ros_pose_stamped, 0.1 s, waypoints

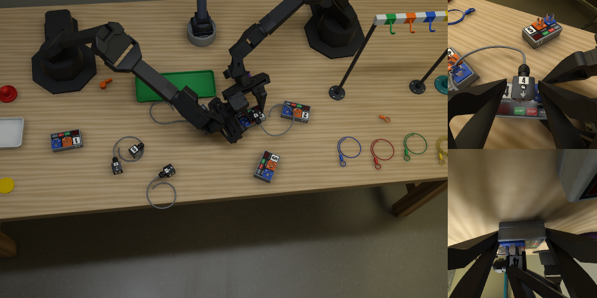R 360 66 21, -22 68 -70, -95 -30 1, 54. L 356 105 60, 62 23 -75, 32 -95 -3, 42. Camera 1023 -213 1412, -38 14 -92, 19 98 7
right_pose: {position: {x: 0.3598, y: 0.0662, z: 0.0214}, orientation: {x: -0.742, y: 0.545, z: 0.316, w: 0.228}}
right_gripper: {position: 0.0544}
left_pose: {position: {x: 0.3555, y: 0.1051, z: 0.0596}, orientation: {x: -0.924, y: -0.150, z: -0.345, w: 0.070}}
left_gripper: {position: 0.0421}

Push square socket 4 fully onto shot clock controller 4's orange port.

right_pose: {position: {x: 0.3590, y: 0.0672, z: 0.0213}, orientation: {x: -0.745, y: 0.540, z: 0.318, w: 0.228}}
right_gripper: {position: 0.0500}
left_pose: {position: {x: 0.3554, y: 0.1040, z: 0.0689}, orientation: {x: -0.926, y: -0.149, z: -0.339, w: 0.072}}
left_gripper: {position: 0.0420}
